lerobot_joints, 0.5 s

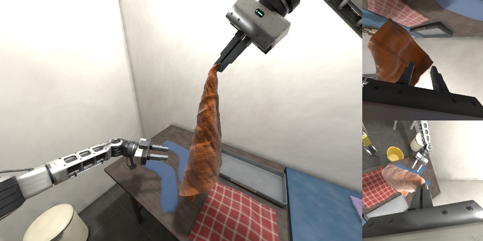R joints 108 18 -57 70 -73 97 -89, 473 -8 1365, 12 59 -80, 42 70 58, 3. L joints 44 54 -57 81 -32 52 85, 510 173 1002, 26 -94 -22, 97 26 2, 41. Torso joints 483. Base. Head 12 28. Camera 129 19 1385, 86 18 -47, 21 -98 0
{"right_j1.pos": 108.1, "right_j2.pos": 18.5, "right_j3.pos": -56.5, "right_j4.pos": 69.6, "right_j5.pos": -72.9, "right_j6.pos": 96.8, "right_j7.pos": -88.8, "right_grip.pos": 2, "left_j1.pos": 43.5, "left_j2.pos": 54.3, "left_j3.pos": -57.0, "left_j4.pos": 81.2, "left_j5.pos": -32.0, "left_j6.pos": 52.1, "left_j7.pos": 85.1, "left_grip.pos": 37, "t1.pos": 483.4, "forward.pos": 0.0, "left.pos": 0.0, "turn_left.pos": 0.0, "pan.pos": 12.1, "tilt.pos": 28.1}

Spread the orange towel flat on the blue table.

{"right_j1.pos": 108.1, "right_j2.pos": 18.5, "right_j3.pos": -56.5, "right_j4.pos": 69.6, "right_j5.pos": -72.8, "right_j6.pos": 96.8, "right_j7.pos": -89.0, "right_grip.pos": 0, "left_j1.pos": 60.8, "left_j2.pos": 41.2, "left_j3.pos": -64.6, "left_j4.pos": 63.1, "left_j5.pos": -42.0, "left_j6.pos": 65.5, "left_j7.pos": 92.6, "left_grip.pos": 36, "t1.pos": 483.4, "forward.pos": -0.3, "left.pos": 0.0, "turn_left.pos": 0.0, "pan.pos": 12.1, "tilt.pos": 28.1}
